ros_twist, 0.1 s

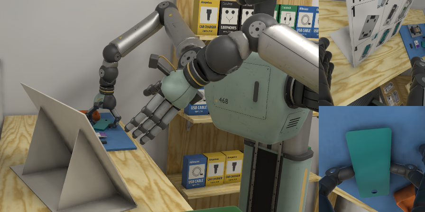R 198 -629 15, 1 -15 -99, 60 -79 12, 50, tips 0 -34 129, 23 79 144, 0 33 133, -23 78 145. L 524 28 269, 26 -74 -63, -67 -60 43, 126, tips 0 76 145, 23 -74 147, 0 -74 147, -23 -74 147. Base. Camera 1088 706 493, -65 -72 -23, -75 66 5

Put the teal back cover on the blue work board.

right_twist: {linear: {x: 0.000, y: -0.002, z: 0.037}, angular: {x: 0.00, y: 0.00, z: 0.00}}
right_gripper: {position: 0.050}
right_thumb: {thumb_x: 0.000, thumb_y: 0.000, thumb_z: 0.000}
right_index: {index_x: 0.000, index_y: 0.000, index_z: 0.000}
right_middle: {middle_x: 0.000, middle_y: 0.007, middle_z: 0.009}
right_ring: {ring_x: 0.000, ring_y: 0.000, ring_z: 0.000}
left_twist: {linear: {x: 0.000, y: 0.000, z: 0.000}, angular: {x: 0.00, y: 0.00, z: 0.00}}
left_gripper: {position: 0.126}
left_thumb: {thumb_x: 0.000, thumb_y: 0.000, thumb_z: 0.000}
left_index: {index_x: 0.000, index_y: 0.000, index_z: 0.000}
left_middle: {middle_x: 0.000, middle_y: 0.000, middle_z: 0.000}
left_ring: {ring_x: 0.000, ring_y: 0.000, ring_z: 0.000}
cmd_vel: {linear: {x: 0.000, y: 0.000}, angular: {z: 0.00}}
